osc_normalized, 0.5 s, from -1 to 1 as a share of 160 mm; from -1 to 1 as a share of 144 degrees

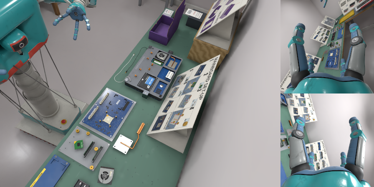R 451 -321 458, 91 41 -7, 39 -81 43, 126, tips 0 -73 123, 72 0 123, 0 72 123, -72 0 123. L 377 111 314, 31 -95 -7, -95 -31 4, 126, tips 0 73 123, 73 0 123, 0 -73 123, -73 0 123. Base. Camera 881 -441 866, -14 53 -84, 92 37 8

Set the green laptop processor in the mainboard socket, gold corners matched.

[0.005, 0.000, -0.002, 0.000, 0.000, 0.000, -1.00, 0.000, 0.000, 0.000, 0.000, 0.000, 0.000, 0.000, 0.000, 0.000, 0.000, 0.000, 0.000, 0.005, -0.001, 0.000, 0.000, 0.000, 0.000, -1.00, 0.000, 0.000, 0.000, 0.000, 0.000, 0.000, 0.000, 0.000, 0.000, 0.000, 0.000, 0.000, 0.751, 0.000, 0.000]
